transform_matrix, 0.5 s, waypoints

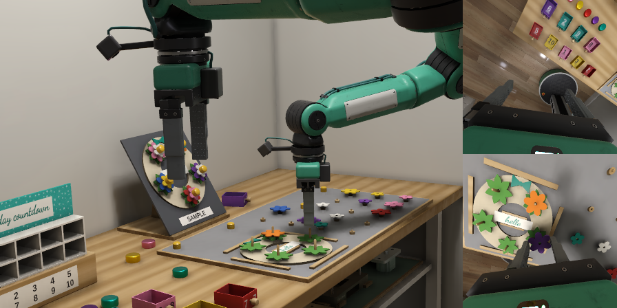R 375 -259 65, 0 0 -100, 8 -100 0, 44. L 467 363 310, 0 0 -100, 0 -100 0, 110. Base. Camera 236 1246 483, 19 -96 -18, -98 -19 -4
right matrix: 0.997 0.075 0.005 0.375 0.075 -0.997 0.002 -0.259 0.005 -0.001 -1.000 0.065; gripper: 0.044
left matrix: 1.000 0.000 -0.002 0.467 0.000 -1.000 -0.002 0.363 -0.002 0.002 -1.000 0.310; gripper: 0.110
base: 0.000 0.000 0.000

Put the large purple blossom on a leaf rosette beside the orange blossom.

right matrix: 0.994 0.110 0.004 0.372 0.110 -0.994 0.001 -0.252 0.004 -0.001 -1.000 0.063; gripper: 0.041
left matrix: 1.000 0.000 -0.002 0.467 0.000 -1.000 -0.001 0.363 -0.002 0.001 -1.000 0.310
